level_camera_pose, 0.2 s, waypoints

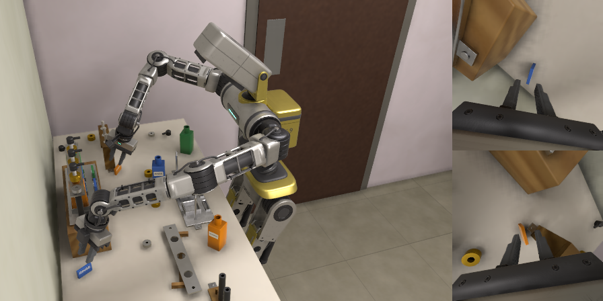R -405 1061 1488, -33 94 8, -91 -34 22, 30. L -392 1050 968, -33 94 -7, 74 21 -64, 30. Base. Camera 1983, 2 56 83, 100 -3 0
R399765622467594508409466522030 L402763492467594493574521436030 B500500500

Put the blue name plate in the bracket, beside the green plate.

L402765492467594493574521436030
